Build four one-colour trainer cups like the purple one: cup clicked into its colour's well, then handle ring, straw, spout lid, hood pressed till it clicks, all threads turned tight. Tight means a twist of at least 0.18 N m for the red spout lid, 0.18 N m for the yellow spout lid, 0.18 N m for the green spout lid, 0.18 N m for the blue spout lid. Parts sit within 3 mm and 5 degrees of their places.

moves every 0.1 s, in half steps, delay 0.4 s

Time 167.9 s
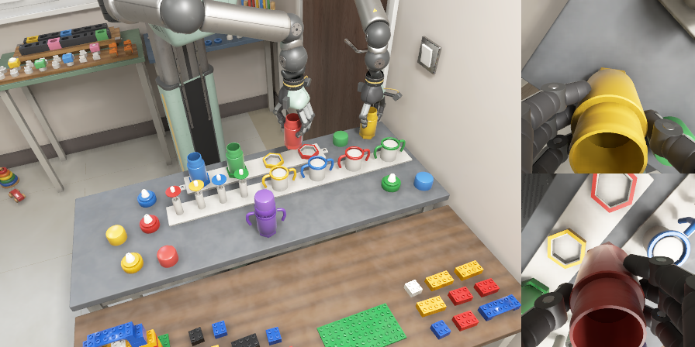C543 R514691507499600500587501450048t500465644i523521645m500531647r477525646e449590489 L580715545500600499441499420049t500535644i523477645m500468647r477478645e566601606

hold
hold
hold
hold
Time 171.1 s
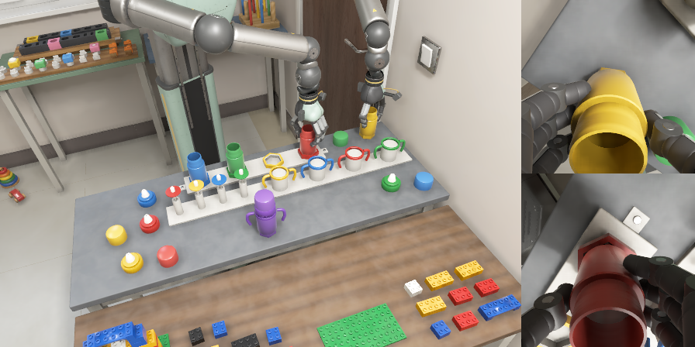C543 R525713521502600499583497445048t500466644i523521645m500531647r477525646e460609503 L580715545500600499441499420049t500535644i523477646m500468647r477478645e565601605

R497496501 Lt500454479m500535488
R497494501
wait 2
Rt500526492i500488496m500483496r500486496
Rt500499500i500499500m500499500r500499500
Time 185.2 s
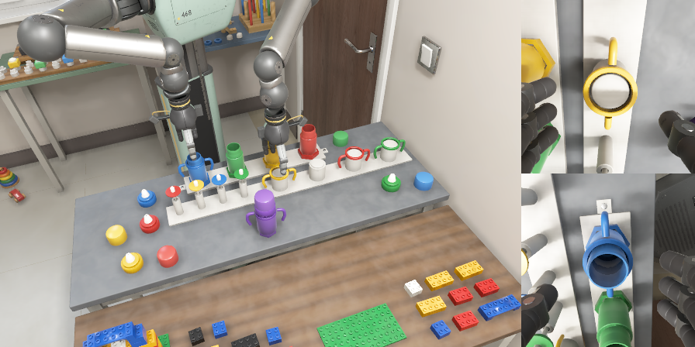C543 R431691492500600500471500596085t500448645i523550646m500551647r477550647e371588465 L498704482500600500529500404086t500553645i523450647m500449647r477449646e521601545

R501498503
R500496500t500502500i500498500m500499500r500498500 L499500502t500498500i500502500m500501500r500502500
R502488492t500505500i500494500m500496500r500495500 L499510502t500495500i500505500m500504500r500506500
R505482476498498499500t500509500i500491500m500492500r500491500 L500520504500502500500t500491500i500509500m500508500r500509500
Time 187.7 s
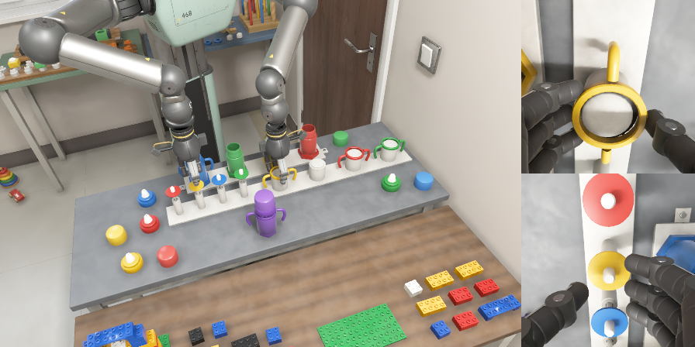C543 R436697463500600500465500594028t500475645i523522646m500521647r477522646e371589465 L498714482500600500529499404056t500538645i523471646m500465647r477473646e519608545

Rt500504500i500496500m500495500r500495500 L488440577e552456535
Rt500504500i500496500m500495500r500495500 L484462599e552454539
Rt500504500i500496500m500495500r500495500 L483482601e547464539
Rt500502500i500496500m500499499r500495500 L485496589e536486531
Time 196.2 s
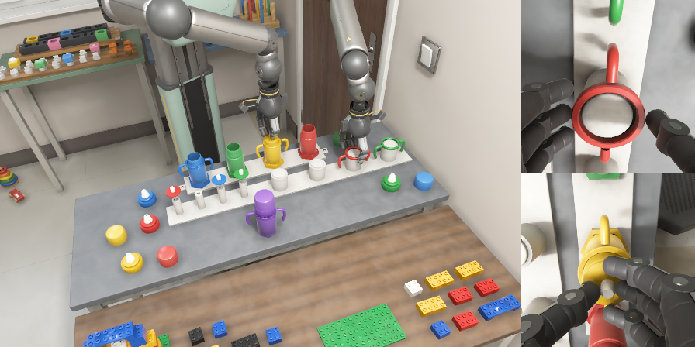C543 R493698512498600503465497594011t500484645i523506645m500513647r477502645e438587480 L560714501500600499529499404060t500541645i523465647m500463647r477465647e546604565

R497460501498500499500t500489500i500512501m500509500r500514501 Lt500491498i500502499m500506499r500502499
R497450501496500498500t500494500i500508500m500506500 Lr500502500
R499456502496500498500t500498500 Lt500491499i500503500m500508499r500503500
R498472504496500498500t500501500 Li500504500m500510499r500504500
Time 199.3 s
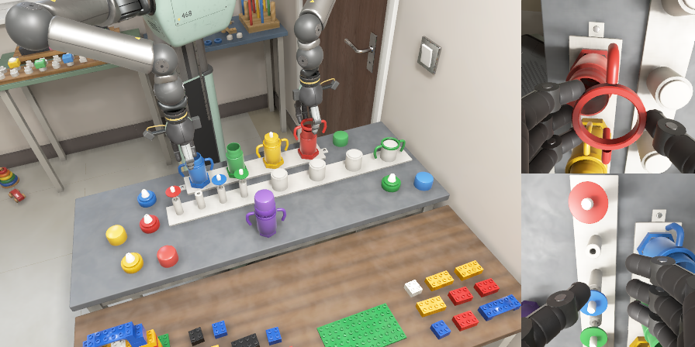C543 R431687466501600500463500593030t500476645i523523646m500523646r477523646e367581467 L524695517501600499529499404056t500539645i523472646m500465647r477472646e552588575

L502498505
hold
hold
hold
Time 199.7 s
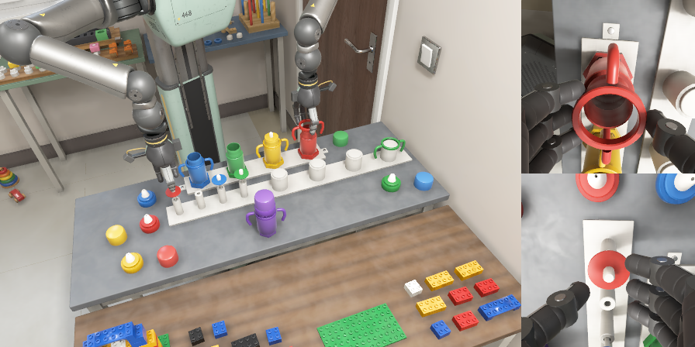C543 R419696458500600500462500593030t500475645i523523646m500523646r477523646e354591469 L524698521500600499529499404056t500539645i523472646m500465647r477472646e554590578

R499498502
L501498503
R501496503 L503498504
R503496504
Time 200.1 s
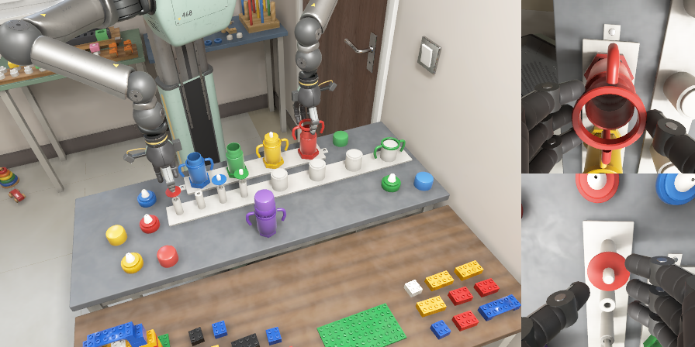C543 R419696458500600500462500593030t500475645i523523646m500523646r477523646e354591469 L524698521500600499529499404056t500539645i523472646m500465647r477472646e554590578

hold
hold
hold
R501508503t500504500i500498500m500497500r500497500 L499504502500502500500
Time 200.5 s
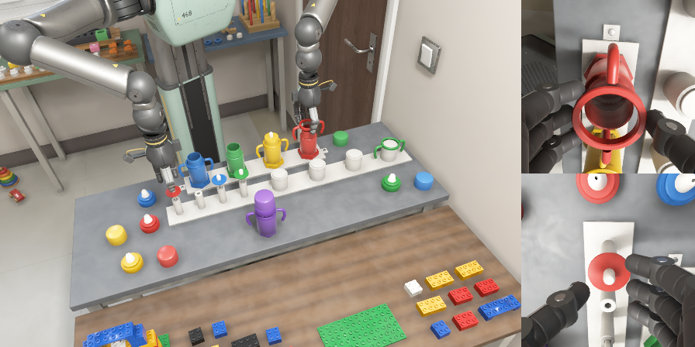C543 R419696458500600500462500593030t500475645i523523646m500523646r477523646e354591469 L524698521500600499529499404056t500539645i523472646m500465647r477472646e555590578

R501518503t500505500i500496500m500495500r500495500 L499510502
R498524504t500505500 L501522503500502500500
R500522504t500505500i500496500m500495500r500495500 L501530503
R501514503498500499500t500505500i500496500m500495500r500495500e501518498 L499530502
R501508503t500505500i500496500m500495500r500495500e498518499 L499526502i500503499m500508499r500503499
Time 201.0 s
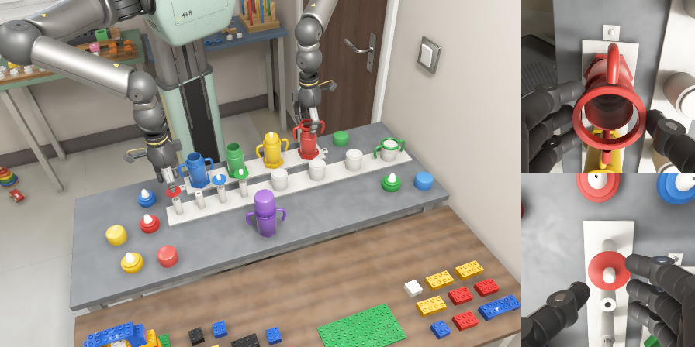C543 R419697458500600500462500593029t500476645i523522646m500523646r477523646e355592469 L524698521500600499529499404056t500539645i523472646m500465647r477472646e554590578

Rt500505500i500496500m500495500r500495500 L499520502
Rt500505500i500496500m500495500r500495500 L501514503
Rt500505500i500496500m500495500r500495500
Rt500500499i500496500m500499500r500495500
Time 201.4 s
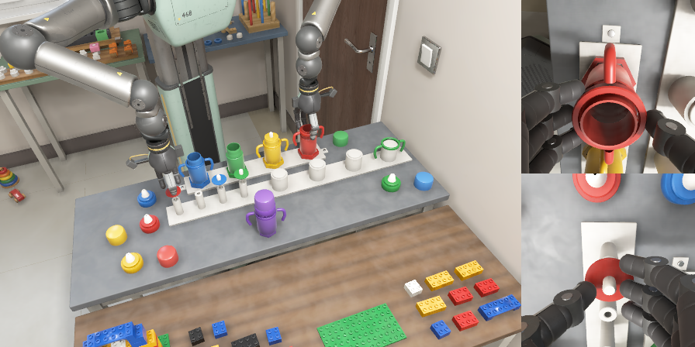C543 R419702458500600499462501593017t500482645i523518646m500517647r477517646e355595469 L524704521500600500528500404056t500538645i523472646m500465647r477472646e554594576

Rt500499500i500496501r500495500
Ri500496500m500500499r500495500
Ri500495500r500495500
Ri500495500r500497500
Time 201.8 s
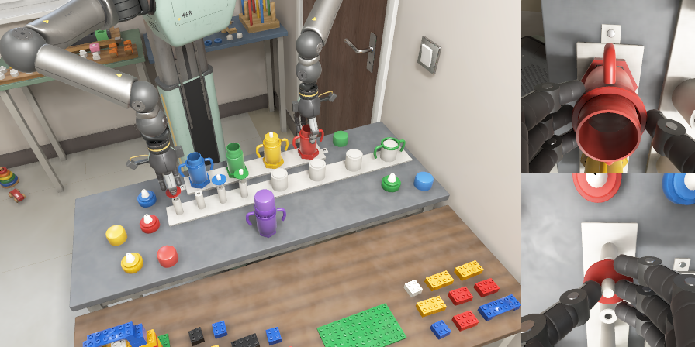C543 R419702458500600499463501593009t500486645i523513646m500513647r477511647e355595469 L524707521500600500528500404056t500538645i523472646m500465647r477473646e554596576

Rt500502500i500500499m500499500r500499500
Rt500505498i500500499m500497499r500499499
Rt500508497i500499499m500495499r500498499 Lt500493500m500506500r500502500
R501490503t500509496i500497499m500495498r500497498 Lt500498500i500501500m500502500r500501500
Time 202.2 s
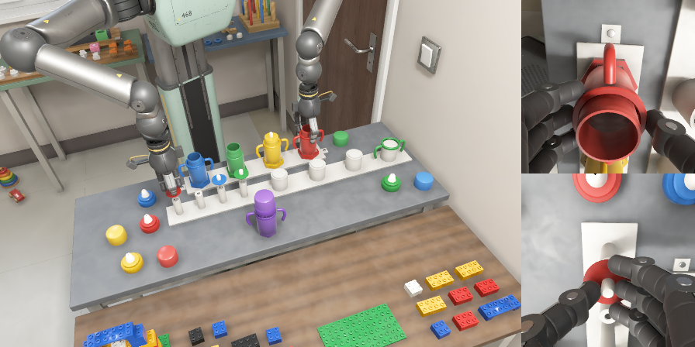C543 R419702458500600499463501593011t500485645i523509647m500513647r477506647e355596469 L524707521500600500528500404056t500538645i523472646m500465647r477473646e554596576

R501476503t500507497m500494498 Lt500501500i500499500m500499500r500499500
R501452503m500493497r500498499
R501426503 Lt500501500i500499500m500499500r500499500
R501408503 Lt500501500i500499500m500499500r500499500
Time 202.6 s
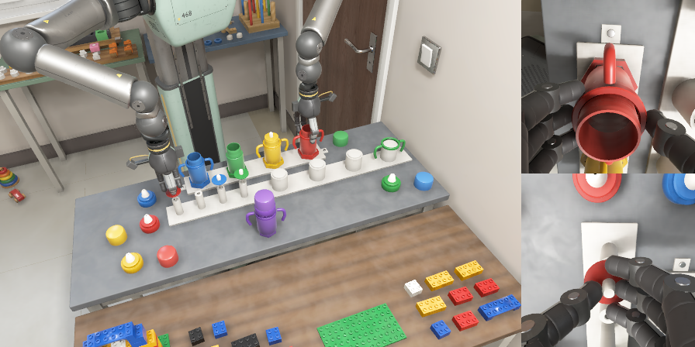C543 R419702458500600499463501593008t500487645i523507646m500513647r477504646e355596469 L524707521500600500528500404056t500538645i523472646m500465647r477473646e554596576

R506398505e495462506 Lt500503500i500497500m500497500r500497500
R523396516e517438502 L500490504t500507500i500491500m500494500r500490500
R544400529e541420498 L501478503500498500500t500510500i500485501m500491500r500484501
R573414546e574412495 L508454502500492500500t500511500i500483501m500489500r500483501
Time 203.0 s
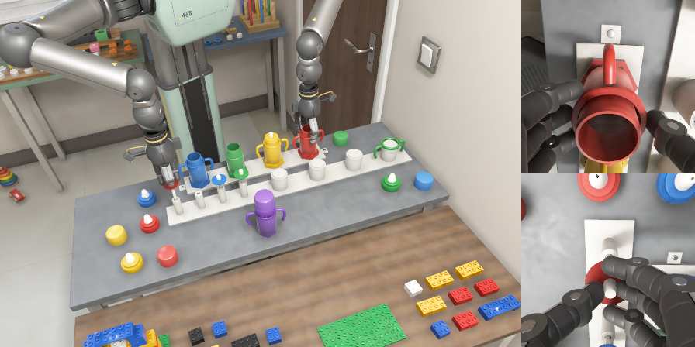C543 R419692458500600499463501593007t500488644i523504645m500514647r477501645e352592470 L524708521500600500528500404059t500540645i523471646m500463647r477471646e554596576

R598432560e598420491 L515434501500482500500t500510500i500486500m500490500r500486500
R609458568e613444489 L532432498500458500500t500506500m500494500
R613482570e623464492 L550442494500432500500t500502500
R615496571 L564462489500412500500
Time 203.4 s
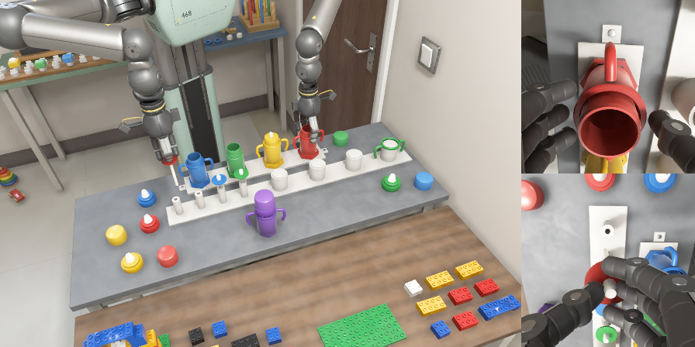C543 R424670461501600499462501593007t500489644i523504645m500514647r477501645e354580471 L524706521500600500528500404069t500545645i523463646m500458647r477463646e554595576

R616498572500498500500 L572482489500400500500t500499500
R616498572 L576496491500396500500
R616498572501498498500e625496522 L576500491500396500500e504514506
R615498573e624498533 L576498491500396500500e499498497
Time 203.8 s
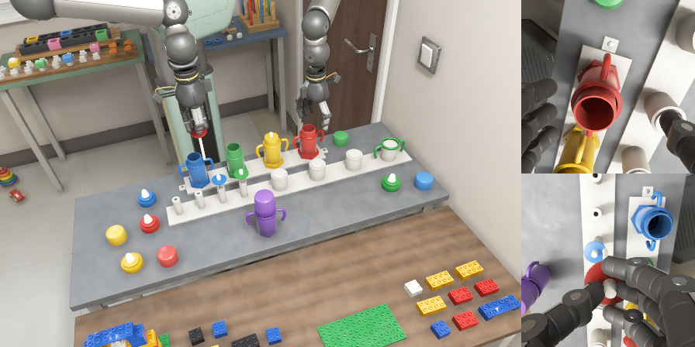C543 R447660475500600499462501593007t500489644i523504645m500514647r477501645e378566470 L531692520500600500557499418086t500553645i523450646m500449647r477450646e556588581

R613498570e620502542 L574496490498396499500e496504494
R611498569t500505498m500491497e617506552 L572498489499396497500e496512489
R611498569e611510560 L572500489501396498500e492508480
R613498570499498497500e609510572 L575502488500396500500e487514476
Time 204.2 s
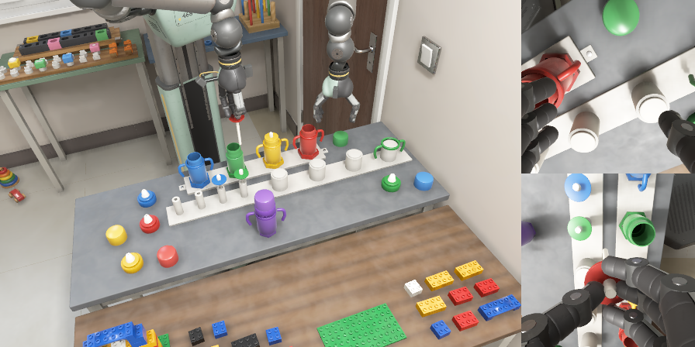C543 R473660490499600499461500592007t500489644i523504645m500514647r477501645e407564472 L548690517499600500598500482086t500552645i523450646m500449647r477449646e558591585

R609500568 L573506487500396500500e487528471
R599506561 L572526489501394498500e480546459
R579516548 L568546489501400498500e468556448
R547534530501498498500 L558556491501414498500
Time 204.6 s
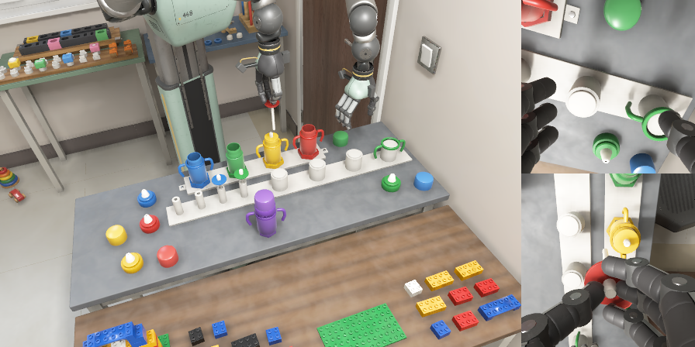C543 R499660506499600500461500592007t500489644i523504645m500513647r477501645e432564484 L565690515500600500582500558086t500552645i523450646m500449647r477449646e558592583

R520552514 L547558492499430497500
R505566503 L533550492499446497500e443558436
R500584500 L521534497501462498500e440548441
R496590503e517570497 L512512499499480497500e453538459
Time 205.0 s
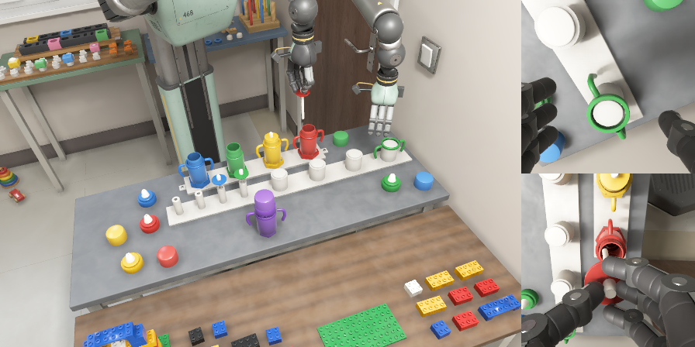C543 R521662519499600499460500592007t500489644i523504645m500513647r477501645e452568501 L582696512499600500517500599086t500552645i523450646m500449647r477449646e554600576

R495586502 L502502501e472524479
R496568503
R496542503 L495496506
R497520501
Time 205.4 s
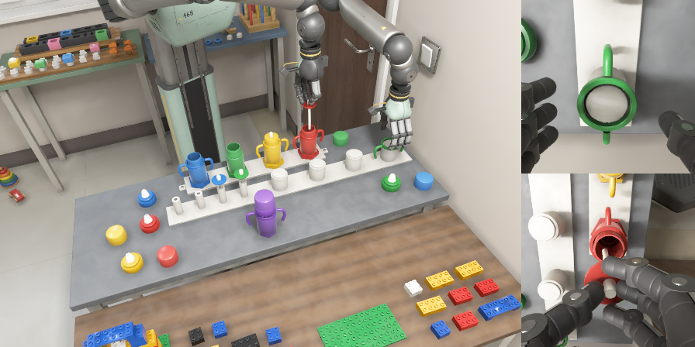C543 R525677521500600500460500592007t500489644i523504645m500513647r477501645e457578503 L591707510499600500474499596086t500552645i523450646m500449647r477449646e543612563

R496506500
Rt500504499
hold
hold
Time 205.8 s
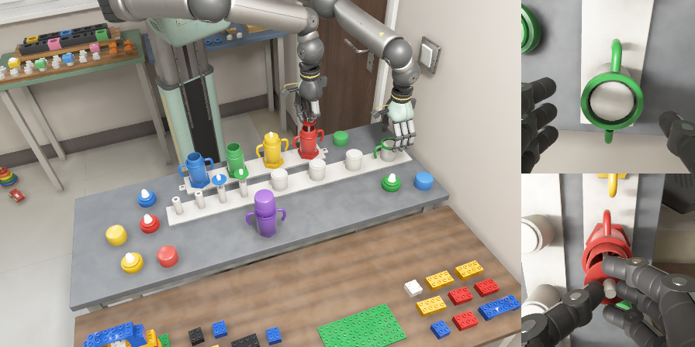C543 R525693522500600500460500592007t500489644i523504645m500513647r477501645e460589503 L592708510499600499470500596086t500552645i523450646m500449647r477449646e540615561

hold
hold
R496498500
R494498499
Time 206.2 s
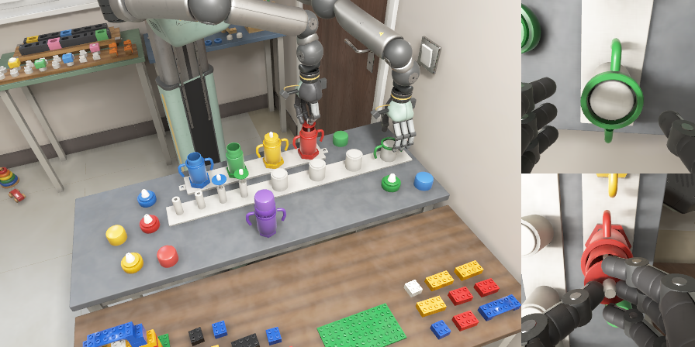C543 R525694521500600500460500592007t500488644i523504645m500513647r477501645e460589503 L592708510499600500471500596086t500552645i523450646m500449647r477449646e540615561

hold
hold
hold
R496502498503500499500
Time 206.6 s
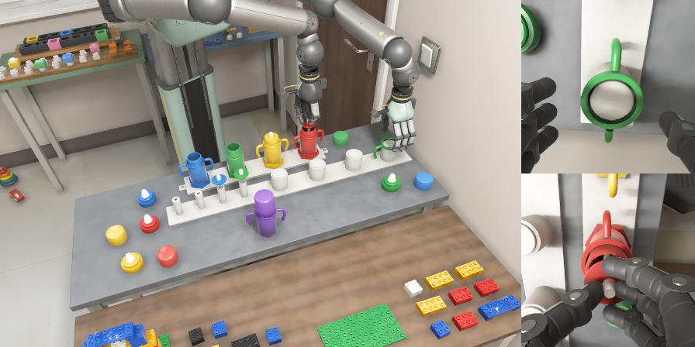C543 R525694521500600500460500592007t500488644i523504645m500513647r477501645e460589503 L592708510499600500471500596086t500552645i523450646m500449647r477449646e540615561

R497508496506500501500
R497514496
R496516498
R497512501
R496506503
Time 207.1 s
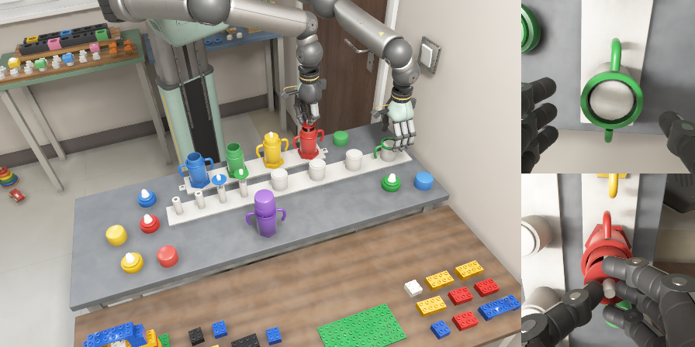C543 R524694521500600501460499592007t500488644i523504645m500513647r477501645e459590502 L592708510499600499471500596086t500552645i523450646m500449647r477449646e540615561

hold
R496500500
hold
hold
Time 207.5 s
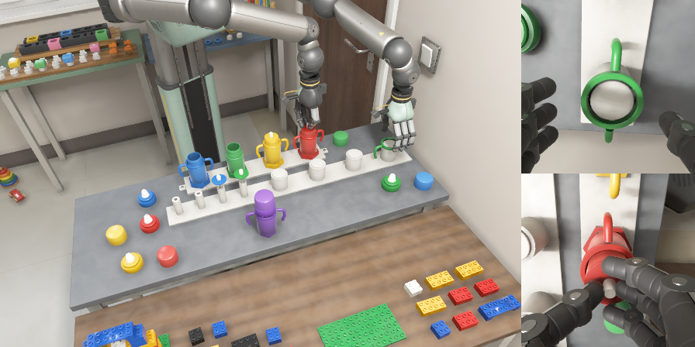C543 R525697521499600503460497592007t500488644i523504645m500513647r477501645e459592502 L592708510499600500471500596086t500552645i523450646m500449647r477449646e540615561

R497498501t500504499m500493497 L489508508t500498500i500502500m500501500r500503500
Rt500501500m500498499 L487518512t500495500i500506500m500505500r500506500
Rt500499500m500501500 L488524510t500491500i500509500m500508500r500509500
Ri500501500r500501500 L492522507t500489500i500511500m500510500r500511500
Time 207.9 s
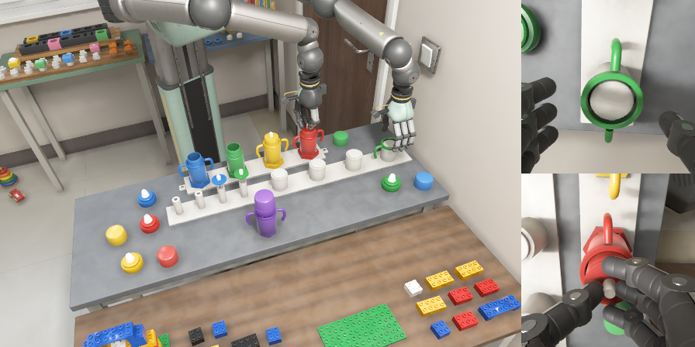C543 R524698521500600503460497592007t500488644i523504645m500513647r477501645e459593502 L592708510499600500471500596086t500552645i523450646m500449647r477449646e540615561

Rt500499500i500502500m500501500r500502500 L491516504i500511500m500511500r500512500
Rt500499500 L491506504t500494500i500512500m500512500r500512500
Rt500496500i500504500m500503500r500504500 Lt500495500i500511500m500512500r500511500
R497496501t500492500i500510501m500506500r500510501 Lt500493500i500505500m500505500r500505500
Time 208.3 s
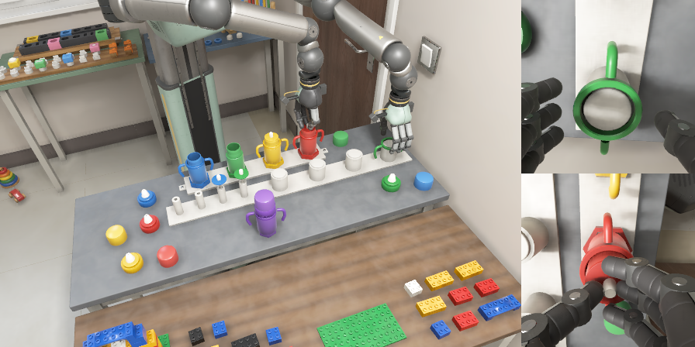C543 R524698521499600502460498592010t500487645i523504645m500514647r477501645e459593502 L591713511499600500471500596075t500547645i523456646m500454647r477456646e540617562

R496488500t500488500i500514502m500509500r500517502 Lt500501499i500504500m500499499r500504500
R488474496t500488500i500515501m500511500r500519502 Lt500482497i500507499m500510498r500507499
R468458484t500488500i500515501m500512500r500517501 Lt500464488i500517495m500522494r500517495
R442450469500498500500t500488500i500514500m500512500r500515500 Lt500451478i500524492m500530491r500524492
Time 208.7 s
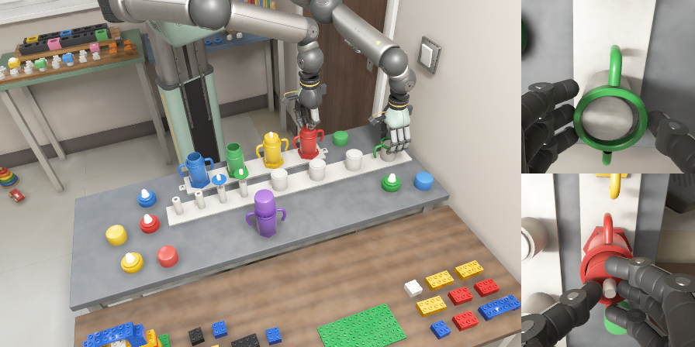C543 R524698521500600503460498592013t500485645i523507645m500516647r477504645e459593502 L591715510499600500471500596058t500541645i523469646m500465647r477469646e539619561

R411460451500496500500t500488500i500513500m500512500r500513500 Lt500454479i500521493m500531491r500525492
R388478437500496500500t500487500i500512500m500512500r500513500e413470419 Lt500453478i500523493m500535490r500528491
R379492433500496500500t500487500i500512500m500512500r500512500e404476423
R377498432500496500500t500487500i500512500m500512500r500512500e400480432
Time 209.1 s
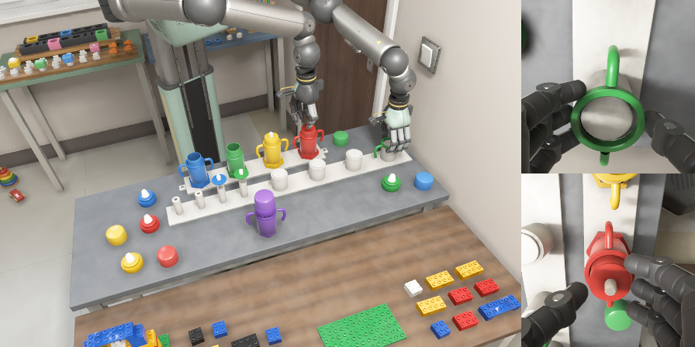C543 R520691518500600502460498591039t500472645i523524647m500529647r477524647e457589499 L591715511499600499471500596054t500536644i523474646m500465646r477472646e539619561

R377500434499494502500t500487500i500512500m500512500r500512500
R377498434t500487500i500512500m500512500r500512500
R377498432500496500500i500510500r500510500
R377500432500494500500t500495500m500504500
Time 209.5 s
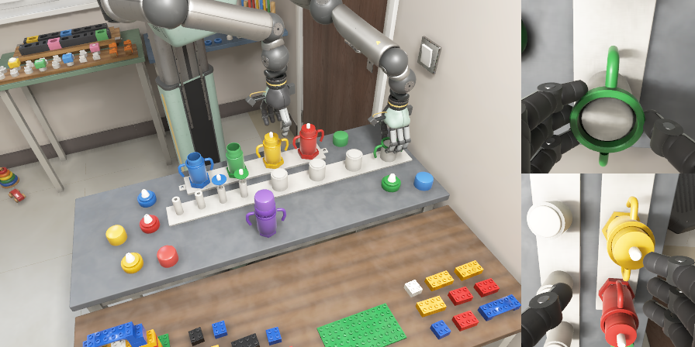C543 R496687504500600502456499590066t500458645i523539647m500543647r477539647e438581481 L591715510499600500471500596053t500535644i523475646m500465647r477472646e539619561

R376500431m500500499e377492477
R378498435499496502500e379498487
R380498436499494502500e370522491
R379502433e368534501
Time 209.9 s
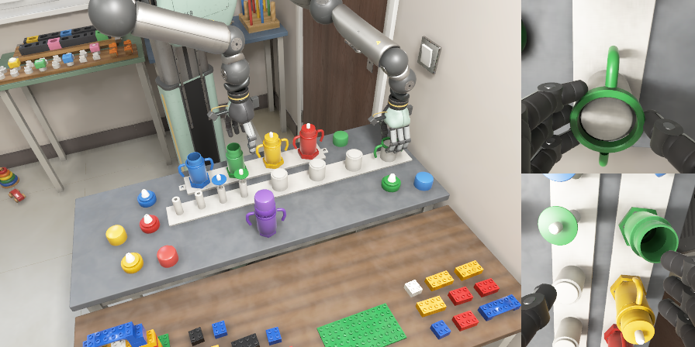C543 R470687489501600501453499588092t500446645i523552647m500555647r477552647e412578469 L591715510499600500471500596053t500535644i523475646m500465647r477472646e539619561

R377516432499496502500e369546511
R380532431498494499500e377552522
R377560432e390562528
R384582437497496501500e417568528
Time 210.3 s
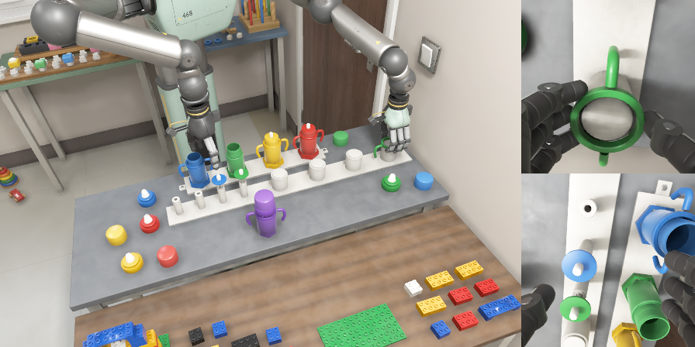C543 R443687474500600501450499586092t500445645i523554647m500554646r477554647e382579465 L591715510500600500471500596053t500535644i523475646m500465647r477472646e539619561

R393588442497494501500e438560525
R407580449e457546523
R433556464497498501500e478528513
R464528482e494512504
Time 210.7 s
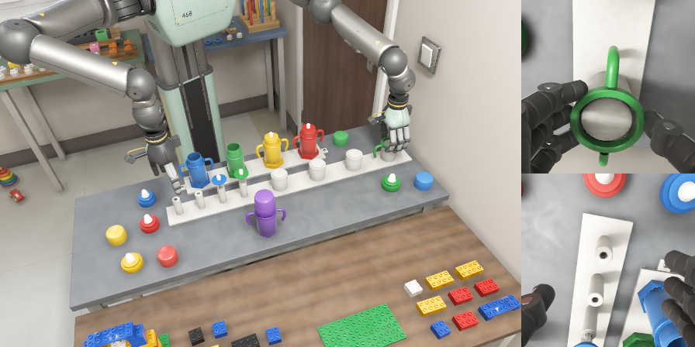C543 R416698458501600501447500585092t500445645i523554647m500554646r477554647e353591470 L591714510500600500471500596053t500535644i523475646m500465647r477472646e539619561

R487508494e503506499
hold
hold
hold
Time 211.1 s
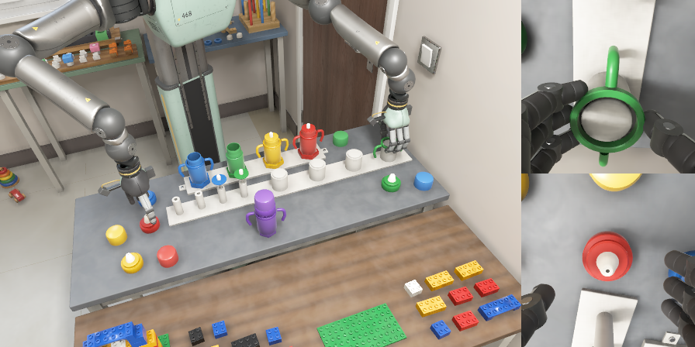C543 R398713447500600500445500583092t500445645i523554647m500554646r477554647e342601475 L591714510500600500471500596053t500535644i523475646m500465647r477472646e539619561

hold
R501498503
R504498504
hold
hold
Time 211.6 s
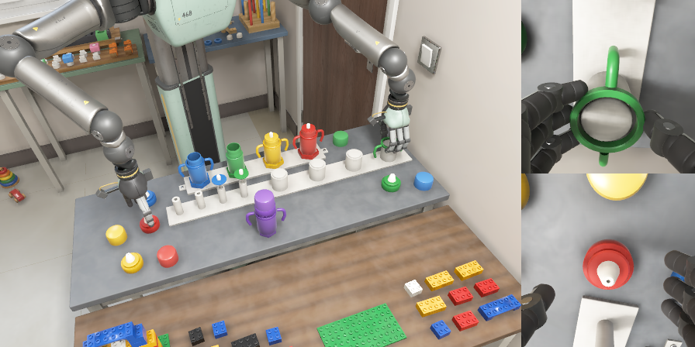C543 R397714447500600499445501583092t500445645i523554647m500554646r477554647e341602476 L591715510500600500471500596053t500535644i523475646m500465647r477472646e539619561

R501498503
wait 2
R501520503t500504500i500497500m500496501r500497500
R499542502t500508500i500494500m500492501r500494500
R499552502t500511500i500490500m500489500r500490500
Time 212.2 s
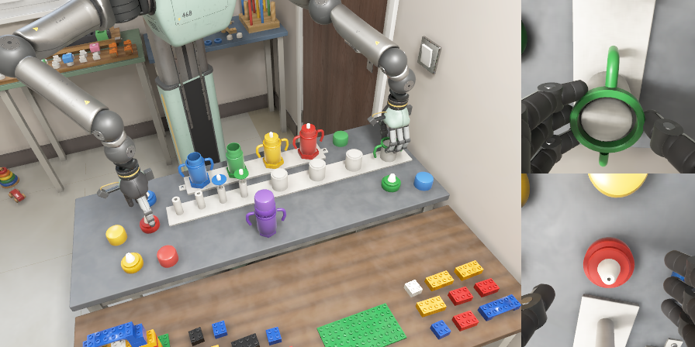C543 R398714447500600499445501583092t500445645i523554647m500554646r477554647e342602475 L591715510500600500471500596053t500535644i523475646m500465647r477472646e539619561

R499552502t500509500i500489500m500489500r500489500 L497498505
R498536504t500506500i500488500m500489500r500488500
R500518504t500505500i500488500m500489500r500488500e508516497
R500506504t500505500i500488500m500489500r500488500
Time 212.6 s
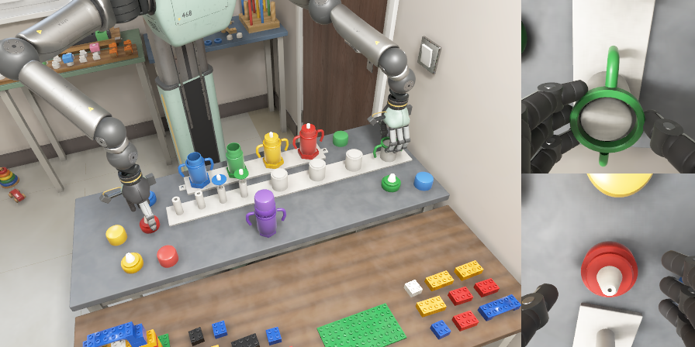C543 R397720447500600499445501583083t500449645i523550647m500550647r477550647e343603474 L591715510500600500471500596053t500535644i523475646m500465647r477472646e539619561

R498500504t500506500i500488500m500488500r500488500
Rt500508500i500495500m500495500r500495500
Rt500500499i500495500m500499500r500495500 Li500523492r500528490
Rt500518496i500492498m500490497r500492498
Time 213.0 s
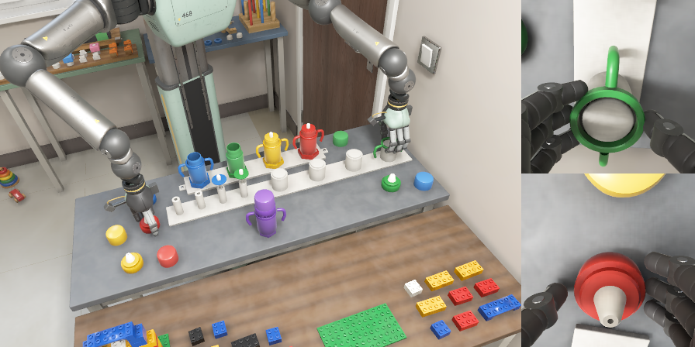C543 R398728447500600499445501583062t500457645i523537647m500537647r477536647e346607473 L591715510500600500471500596053t500535644i523475646m500465647r477472646e538619561

Rt500536488i500483495m500478494r500483495
R501496503t500548478i500477491m500470490r500477491
R501490503t500545479i500479492m500469489
R501476503t500547478i500476491m500464488r500475491
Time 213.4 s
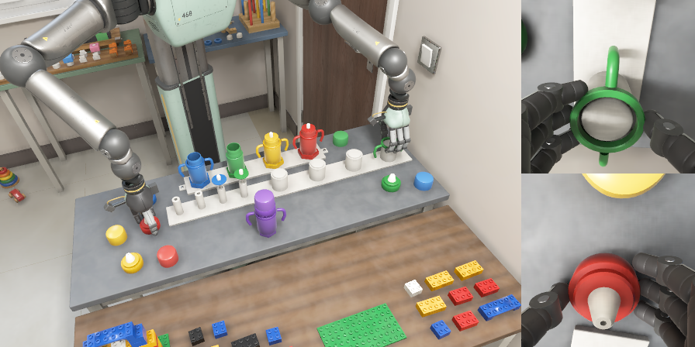C543 R397728447500600499445501583055t500460645i523528647m500533647r477528647e346607473 L591715510500600500471500596053t500536644i523475646m500465647r477472646e539619561

R501452503500498500500
R506426505500496500500
R525408517500486500500
R548398529500474500500
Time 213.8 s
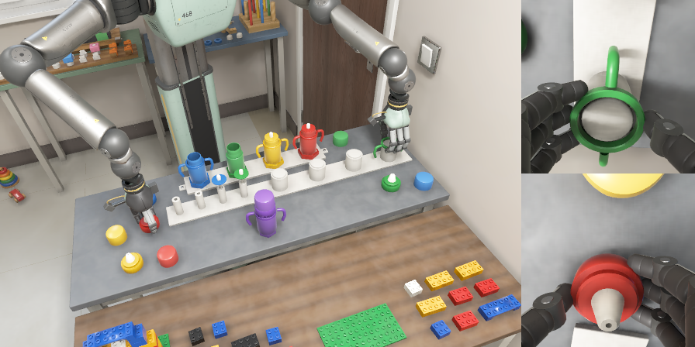C543 R397727447500600499445501583050t500465644i523524645m500533647r477524645e346607473 L591715510500600500471500596053t500536644i523475646m500465647r477472646e539619561

R578394546500456500500
R602396560502442501500e558466469
R615410566501436503500e586458458
R618428568501434503500e606446457
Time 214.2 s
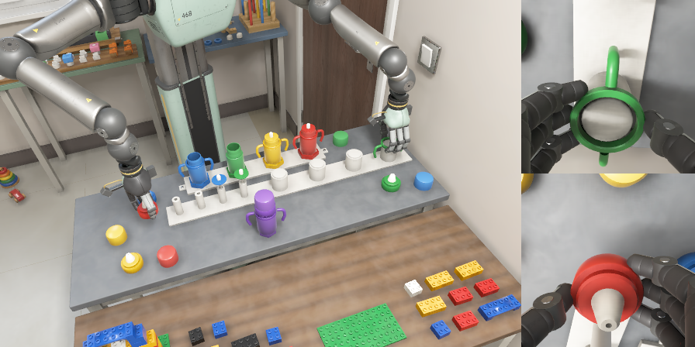C543 R401710449500600499439501579050t500465644i523524645m500533647r477524646e342603475 L591714510500600500471500596053t500536644i523475646m500465647r477472646e539619561

R619452571502432501500e623444463
R615476571500432500500e630448473
R613490570500432500500e636466483
R617496570503432499500e638480493
